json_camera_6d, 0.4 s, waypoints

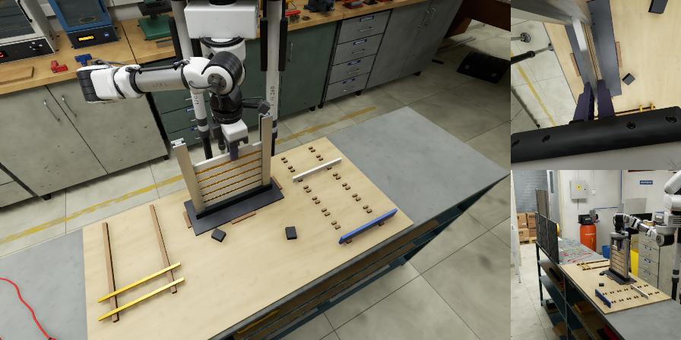R -60 -43 664, 2 66 75, 44 67 -60, 7. Base. Camera 695, -2 -66 -75
{"arm": {"position": [-0.060, -0.043, 0.664], "rotation": [0.896, -0.345, 0.280, 0.444, 0.669, -0.596], "gripper": 0.007}, "base": [0.000, 0.000, 0.000]}

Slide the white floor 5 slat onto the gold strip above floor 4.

{"arm": {"position": [-0.060, -0.042, 0.665], "rotation": [0.896, -0.346, 0.277, 0.443, 0.671, -0.595], "gripper": 0.020}, "base": [0.000, 0.000, 0.000]}
